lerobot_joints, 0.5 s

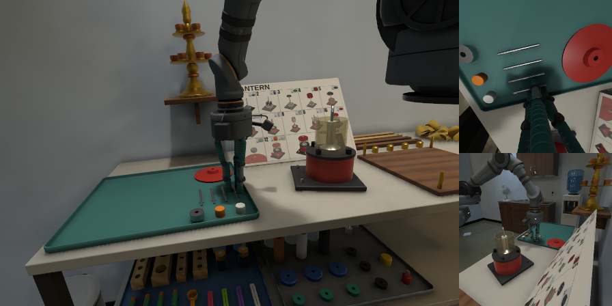R joints -22 50 52 94 -10 39 -113, 564 -134 17, 0 0 -100, 96 -28 0, 20. Torso joints 741. Base. Camera 254 328 286, 55 -78 -30, -83 -55 -7
{"j1.pos": -21.9, "j2.pos": 50.3, "j3.pos": 52.2, "j4.pos": 94.1, "j5.pos": -9.6, "j6.pos": 39.1, "j7.pos": -112.5, "grip.pos": 16, "t1.pos": 740.8, "forward.pos": 0.0, "left.pos": 0.0, "turn_left.pos": 0.0}

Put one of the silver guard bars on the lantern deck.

{"j1.pos": -22.0, "j2.pos": 50.4, "j3.pos": 52.2, "j4.pos": 94.2, "j5.pos": -9.5, "j6.pos": 38.9, "j7.pos": -112.5, "grip.pos": 6, "t1.pos": 740.7, "forward.pos": 0.0, "left.pos": 0.0, "turn_left.pos": 0.0}
